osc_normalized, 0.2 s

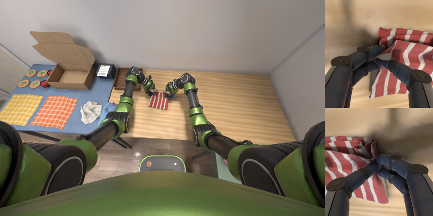R 601 -47 25, 0 18 -98, -20 -96 -17, 0, tips 0 -8 144, 12 5 145, -12 4 146. L 627 77 25, 0 -18 -98, -20 -96 18, 0, tips 0 8 143, 12 -5 147, -12 -4 145. Base. Head 0 63. Camera 98 0 829, 45 0 -89, 0 -100 0

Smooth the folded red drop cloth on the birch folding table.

[-0.006, -0.014, -0.005, -0.035, -0.004, 0.001, 0.36, 0.000, -0.110, 0.007, 0.000, 0.101, 0.004, 0.000, 0.099, 0.003, 0.006, 0.013, -0.005, 0.021, 0.001, -0.001, 0.35, 0.000, 0.113, 0.018, 0.000, -0.103, 0.006, 0.000, -0.097, 0.010, 0.000, 0.000, 0.000, 0.000, 0.000]
